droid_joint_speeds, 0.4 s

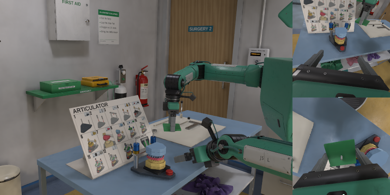R joints 90 37 -93 109 -92 87 66, 540 -127 159, 0 0 -100, -11 99 0, 85. L joints 48 78 -70 136 60 -21 8, 466 193 156, 50 -71 -50, -82 -57 -1, 110. Torso joints 692. Base. Camera 537 1056 540, 10 -97 -21, -99 -11 3

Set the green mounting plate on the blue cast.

[0.05, -0.40, 0.02, -0.32, 0.07, 0.03, 0.79, 0.31, 0.00, 0.00, 0.00, 0.00, 0.00, 0.00, 0.00, 0.00, -0.001, 0.000, 0.000, 0.000]
